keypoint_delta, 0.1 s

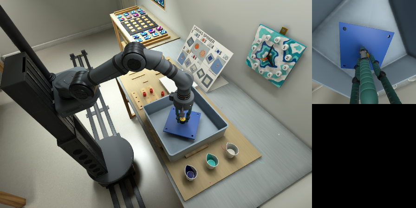R 77 831 563, 0 100 0, 85 0 53, 38. Base. Camera 1737, -7 77 63, 100 9 0

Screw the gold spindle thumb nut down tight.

R500500500516500510484500490 B500500500
